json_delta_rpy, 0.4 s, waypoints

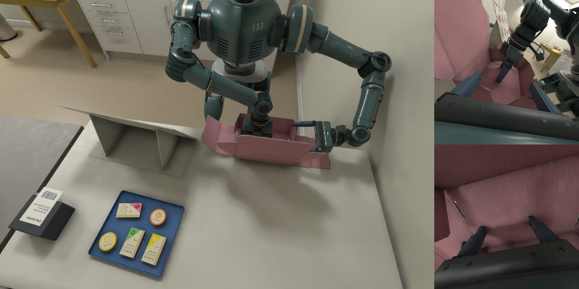R 402 110 16, 18 0 -98, 1 100 0, 91. L 392 258 94, 0 -98 -20, -100 -2 9, 101. Base. Camera 891 44 738, -54 -10 -83, -16 99 -1

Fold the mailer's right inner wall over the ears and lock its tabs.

{"right": {"position": {"x": -0.7, "y": -1.0, "z": -11.7}, "rotation": {"roll": -0.8, "pitch": 0.4, "yaw": 0.0}, "grip": 0.84}, "left": {"position": {"x": -3.2, "y": -0.7, "z": -12.0}, "rotation": {"roll": 0.0, "pitch": -2.5, "yaw": -0.6}, "grip": 0.76}, "base": {"forward": 0.0, "left": 0.2, "turn_left": 0.0}}
